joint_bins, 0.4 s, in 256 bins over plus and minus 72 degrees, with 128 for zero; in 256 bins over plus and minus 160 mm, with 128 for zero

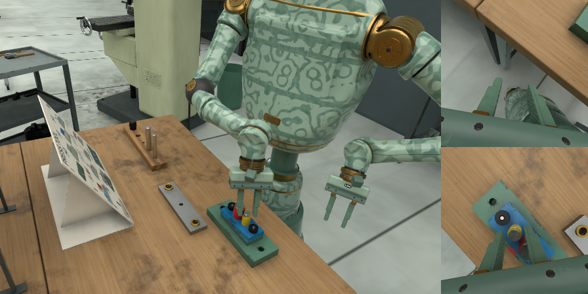R joints 43 1 -79 85 60 -95 -119, 363 99 101, 20 19 -96, 71 -70 1, 30. L joints -12 64 -65 132 4 -82 -61, 171 280 65, 46 9 -88, 17 -99 -1, 39. Torso joints 511. Base. Camera 935 440 699, -67 -53 -52, -66 75 8

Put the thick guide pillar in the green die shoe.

129 134 130 142 133 118 138 98 128 128 128 128 128 128 128 90 128 128 128 128
